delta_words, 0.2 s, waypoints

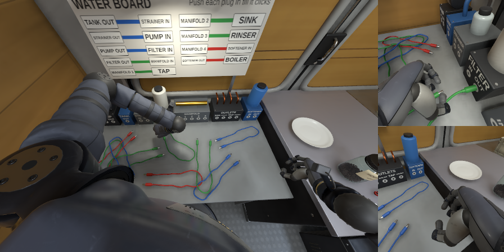R 373 498 161, -35 86 36, 72 0 69, 14, tips 17 26 107, 17 67 107, 6 44 74, -10 40 66, -22 39 60. L -150 628 434, 3 86 51, 99 -11 13, 13, tips 17 -27 106, 17 -66 108, 7 -44 74, -10 -40 66, -21 -39 60. Base. Head 25 54. Camera 702, 0 81 58, 100 0 0

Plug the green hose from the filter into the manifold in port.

R right 1 close 1t500500500i500500500m500500500r499500500l501500500 L right 2 down 4 near 41 tipnear 1 ccw 8 tipleft 4 open 1t500501500i500500500m500500499r500500500l500500499 B500500500 E499500
